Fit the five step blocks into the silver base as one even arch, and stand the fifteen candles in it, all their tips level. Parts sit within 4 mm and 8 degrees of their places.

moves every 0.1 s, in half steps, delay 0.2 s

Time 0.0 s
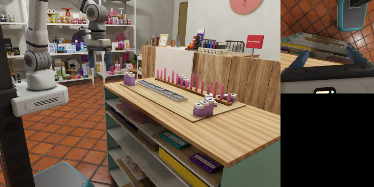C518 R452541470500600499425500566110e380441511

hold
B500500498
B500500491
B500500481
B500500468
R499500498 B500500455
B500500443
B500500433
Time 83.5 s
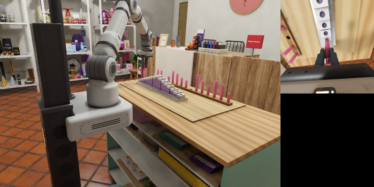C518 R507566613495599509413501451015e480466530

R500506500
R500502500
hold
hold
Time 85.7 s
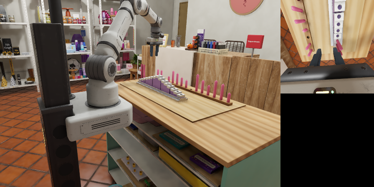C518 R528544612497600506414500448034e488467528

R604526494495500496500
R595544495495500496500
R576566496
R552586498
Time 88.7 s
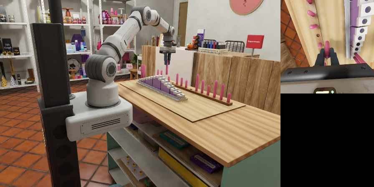C518 R545556609501600501410501457015e495474531

R401454491500514500500
R401476491500512500500
R405506492500512500500
R431550495499508502500
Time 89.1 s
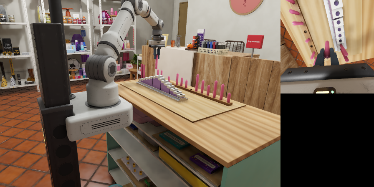C518 R527547608501600501406501465015e486465527

R459576497
R484578500
R494558500500500500500
R496530499
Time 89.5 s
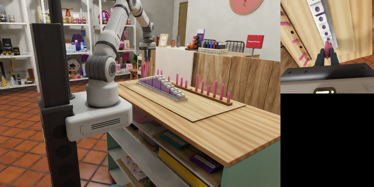C518 R512555606501600500405501470015e480462526

hold
R500500500
hold
R500500500
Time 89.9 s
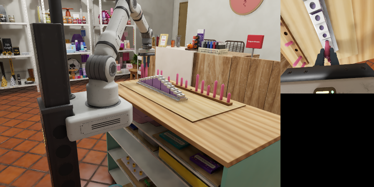C518 R511562606501600501405501470015e480464528

R500504500
R500508500
R500510500500490500500
R500510500500478500500
R500510500500468500500
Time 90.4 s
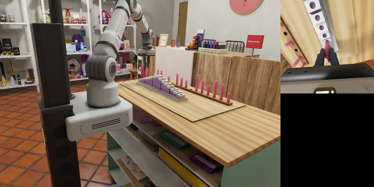C518 R511563606501600500405501470015e480465528

R500510500500466500500
R501510498500476500500
R499512498
R498512499500498500500
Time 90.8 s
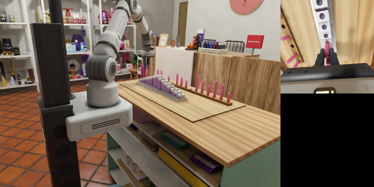C518 R511566606500600500412500452015e481465529

R500508500
hold
R500500500
hold
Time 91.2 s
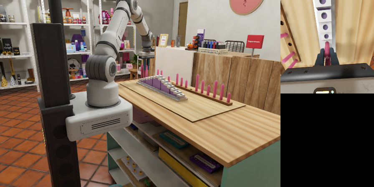C518 R511568606500600500414500448015e481466530

hold
hold
R500500500500500500519
hold
hold
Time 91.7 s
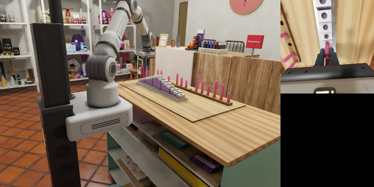C518 R511568606500600500414500448015e481466530

hold
hold
hold
R500492500
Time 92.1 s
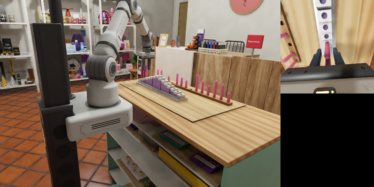C518 R511568606500600500414500448034e481466530

R500470500
R501444498
R505418497
R519408497
